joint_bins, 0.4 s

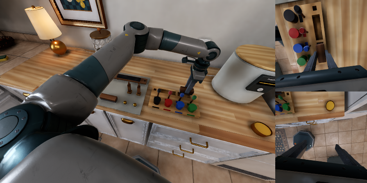R joints 158 78 -130 129 -63 103 -130, 370 -426 1226, 0 0 -100, 0 -100 0, 128. L joints 95 8 -102 77 -83 80 -8, 660 -27 1011, 0 0 -100, 97 25 0, 35. Torso joints 783. Base. Head 30 50. Camera 122 36 1504, 56 32 -77, 50 -87 0

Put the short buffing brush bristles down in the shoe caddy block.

128 128 128 128 128 128 128 255 120 127 124 126 122 121 128 0 128 128 128 128 128 128
